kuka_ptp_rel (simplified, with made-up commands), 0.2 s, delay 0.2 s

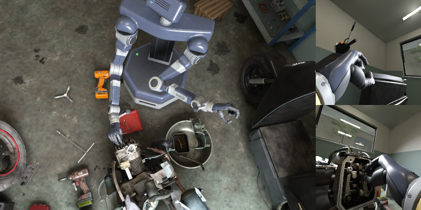R joints 28 23 -48 65 -12 20 53, 659 -75 340, 70 57 -43, 58 -10 81, 4, tips 14 36 124, 25 56 126, 6 54 125, -10 40 59, -22 40 53. L joints -40 52 83 113 -35 15 14, 453 484 677, 66 75 4, 41 -32 -86, 12, tips 18 -28 106, 17 -66 108, 6 -43 74, -10 -40 66, -22 -39 60. Torso joints 23. Base. Camera 881 62 1641, -38 1 -92, -24 97 11

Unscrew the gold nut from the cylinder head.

R: PTP_REL {A1 -0.91, A2 7.97, A3 -2.68, A4 -8.13, A5 -6.44, A6 12.74, A7 -7.68}
R: GRIP(0.0)
R: SET_thumb({thumb_x -0.4, thumb_y 1.0, thumb_z -0.2})
R: SET_index({index_x -0.8, index_y -0.9, index_z -2.0})
R: SET_middle({middle_x 0.0, middle_y 0.1, middle_z -0.2})
R: SET_ring({ring_x 0.1, ring_y 0.7, ring_z -1.4})
R: SET_little({little_x -0.6, little_y 1.6, little_z -1.4})
L: GRIP(12.8)
